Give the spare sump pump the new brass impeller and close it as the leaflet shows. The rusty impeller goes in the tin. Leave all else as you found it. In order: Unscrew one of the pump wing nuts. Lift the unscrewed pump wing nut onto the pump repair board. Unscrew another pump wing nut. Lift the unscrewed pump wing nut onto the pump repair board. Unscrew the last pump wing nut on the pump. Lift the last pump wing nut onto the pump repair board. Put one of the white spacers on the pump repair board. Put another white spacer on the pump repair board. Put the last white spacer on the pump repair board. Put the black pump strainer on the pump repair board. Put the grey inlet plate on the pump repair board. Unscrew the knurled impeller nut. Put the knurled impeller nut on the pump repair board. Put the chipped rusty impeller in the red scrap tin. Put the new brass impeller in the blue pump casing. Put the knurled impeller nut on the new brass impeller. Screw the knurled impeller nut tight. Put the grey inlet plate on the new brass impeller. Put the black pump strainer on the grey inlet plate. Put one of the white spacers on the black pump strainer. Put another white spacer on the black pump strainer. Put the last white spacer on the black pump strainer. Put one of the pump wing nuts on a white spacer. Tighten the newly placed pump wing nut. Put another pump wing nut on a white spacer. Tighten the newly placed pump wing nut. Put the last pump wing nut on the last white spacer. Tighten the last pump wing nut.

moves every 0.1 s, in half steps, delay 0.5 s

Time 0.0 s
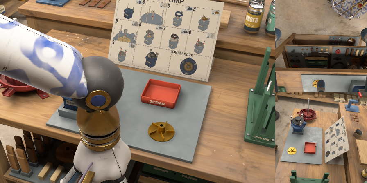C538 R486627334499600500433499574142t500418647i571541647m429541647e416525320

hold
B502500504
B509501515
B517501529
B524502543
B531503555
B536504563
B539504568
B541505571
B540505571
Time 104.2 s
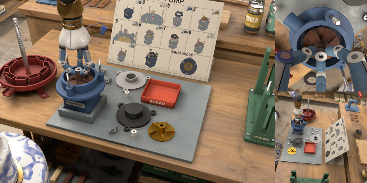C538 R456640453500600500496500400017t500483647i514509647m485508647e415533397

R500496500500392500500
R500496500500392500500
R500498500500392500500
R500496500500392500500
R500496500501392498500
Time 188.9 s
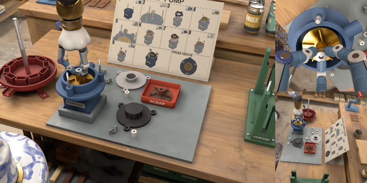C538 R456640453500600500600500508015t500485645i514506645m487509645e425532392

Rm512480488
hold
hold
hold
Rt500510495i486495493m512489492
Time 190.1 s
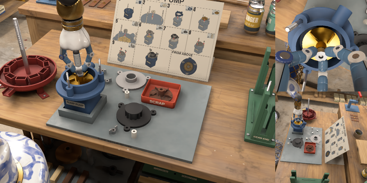C538 R456640453500600500595500467015t500484646i514508645m489511645e424532393

R500470500t500484501i515509501m483507501
R500446500t500483501i516509501m483507501
R503428504500496500500
R510426510498486499500t500494500
R531450530498464499500
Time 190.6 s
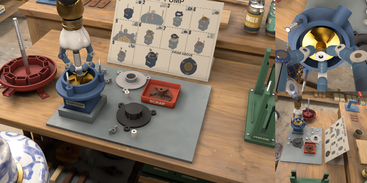C538 R456640453500600500594500467026t500478646i518510645m484512646e424532393

R554478552498440499500
R570496569498418499500
R576502574500406500500
R578510575500402500500
R579520576500402500500
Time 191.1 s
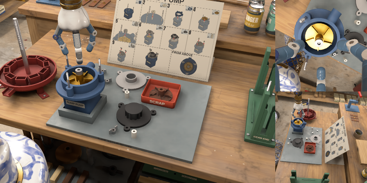C538 R458624455500600500597500475065t500459647i535520646m465520647e423529387

R575536572501402498500
R569552566503402499500
R560570557503400499500
R552586548501400498500
R538596536501402498500
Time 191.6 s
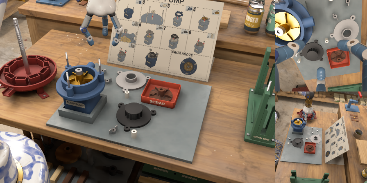C538 R477624474500600499584501555066t500459647i535520646m465520647e435540404

R524604524503402499500
R513608514503404499500
R506604506501414498500
R501584503501442498500
R499560502503472499500
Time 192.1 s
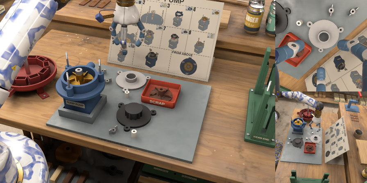C538 R493642490500600498504502600066t500459647i535520646m465520647e452564420

R500532500503490499500
hold
hold
hold
R500500500
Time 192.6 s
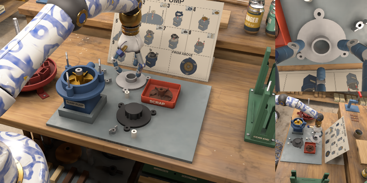C538 R496668493500600499437501578066t500459647i535520646m465520647e459579424

R500502500500498500500
R500506500500496500500
R500508500
R500508500
R500508500
R500508500
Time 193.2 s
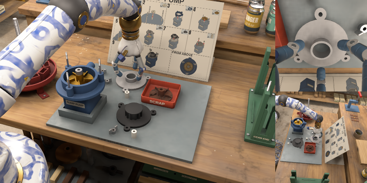C538 R496670493500600500435500576066t500459647i535520646m465520647e460580425

R500506500
R500508500
R500508500
R500508500
hold
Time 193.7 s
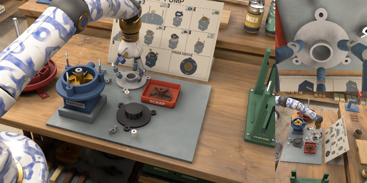C538 R495672493500600500434500575066t500459647i535520646m465520647e460581425

hold
hold
Rt500506500i495497500m505497500
Rt500512500i490495500m510495500
Rt500513500i490494500m511494500
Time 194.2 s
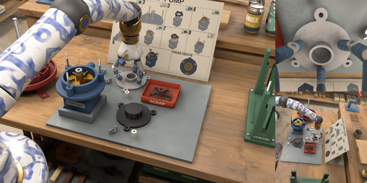C538 R496675493500600500434500575066t500459647i535520646m465520647e460582425

Rt500512500i490494500m511494500
Rt500506500i496498500m505497500
Rt500502499i499499499m501499499
Rt500508496i491495496m509495496
Rt500514494i483490493m517490492
Rt500518493i479488490m521488490
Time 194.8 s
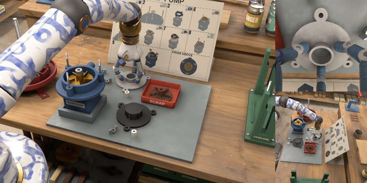C538 R496675493500600500434500575047t500469647i528516646m473516647e460582425

Rt500516493
R500490500
R500474500
R500448500
R500420500
R497404496
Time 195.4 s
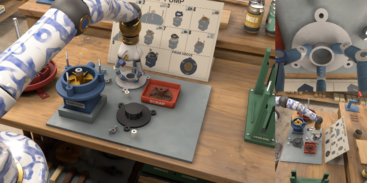C538 R495675493500600500434500575038t500474646i524514646m477514646e460582425

R496398495
R490396493
R483398484499502502500
R473404474
R462412464
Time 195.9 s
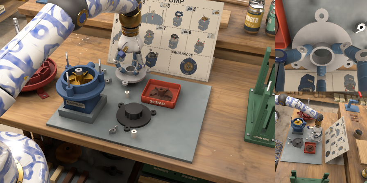C538 R496664493500600500434500575038t500475646i524515646m477514646e459577424

R449424450
R441438441
R433454435
R428470430497502501500
R426482427
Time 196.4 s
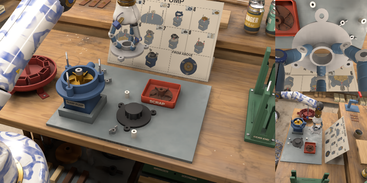C538 R492636489500600500434500576038t500475646i524515646m477514646e455562417

R424492426
R427498429499500502500
R431502434t500515494i479487490m521489490
R446510448
R469524470
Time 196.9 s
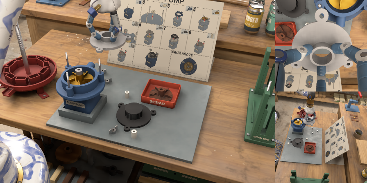C538 R476621473501600500435500576038t500475646i524515646m477514646e443540400

R487524486
R496512495
hold
hold
R500500500
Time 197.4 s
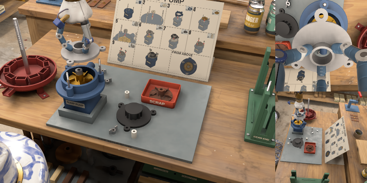C538 R457621455501600501435500576038t500475646i525514646m477514646e431529383

R501502498500502500500
R501506498500504500500
R503508499500504500500
R503510499
R501510498
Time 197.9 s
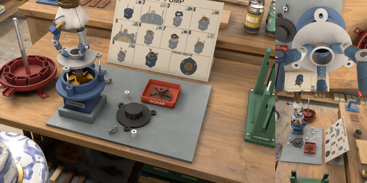C538 R456624453500600500435500576038t500475646i525514646m477514646e430529383

R500508500
R500508500
R500510500i478489490
R500510500
R500508500
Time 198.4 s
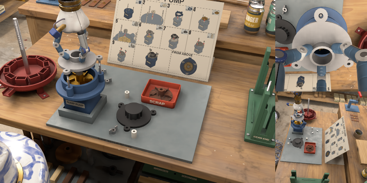C538 R456627453500600500437500578038t500475646i525514646m477514646e431529383

R500508500
R501510498
R501510498
R500510500
R500510500
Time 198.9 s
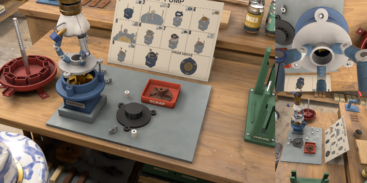C538 R456630453500600500437500578038t500475646i524515646m477514646e432530384

R500508500
R500508500
R500510500
R500510500
R500508500
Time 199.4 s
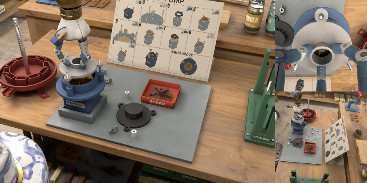C538 R456633453500600500437500578038t500475646i524515646m477514646e432530385

R500508500
R500510500
R500510500
R500510500
R500508500
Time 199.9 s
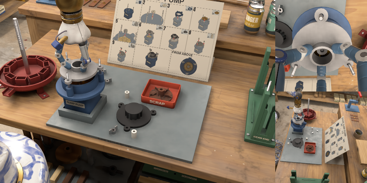C538 R456635453500600500437500578038t500475646i524515646m477514646e433531387

R500508500
R500508500
hold
hold
hold
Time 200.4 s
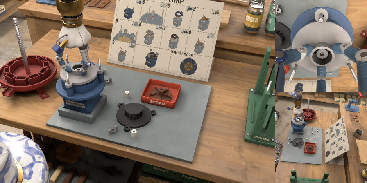C538 R456638453500600500437500578038t500475646i524515646m477514646e434531388

Rt500509497i486492494m514493494
Rt500502499i496498499m504498499
Rt500499500i501500500m499500500
Rt500499500i501501500m499501500
Rt500499500i501501500m499501500
Rt500498500i502501500m498501500
R500498500t500492500i506503500m494503500
R500492500t500487500i510506500m490506500
R500470500t500487500i510506500m489506500
R501448498i506503500
R505432498t500496500
R515430497i501500500
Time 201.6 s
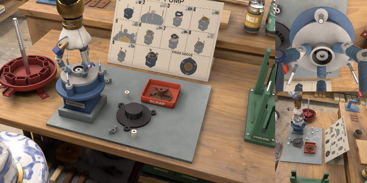C538 R456640453500600500437500578044t500472646i527516646m474516647e434532389

R544452490m499500500
R575480483
R595498478500498500500
R603506478
R602522475
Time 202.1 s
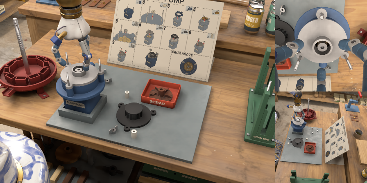C538 R456629453500600500437500578070t500457646i537522646m463522647e432529384

R596538477
R582560482
R564580486499498497500
R541596490
R522604496
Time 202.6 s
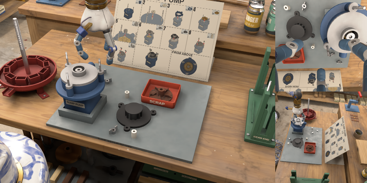C538 R477624448499600500436499577071t500456647i537522646m462522647e437531384

R510608498
R500604500
R497582501
R497556501
R498530499
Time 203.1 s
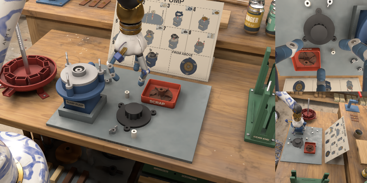C538 R497642444499600499435500576071t500456647i537522646m462522647e451538391

R498510499500498500500
hold
hold
hold
R499502502
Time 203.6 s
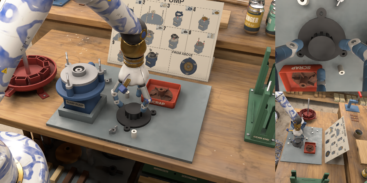C538 R498666444500600500436500576071t500456647i537522646m462522647e459548398

R499504502
R500508500
R500510500
R500510500
R500508500
R500508500
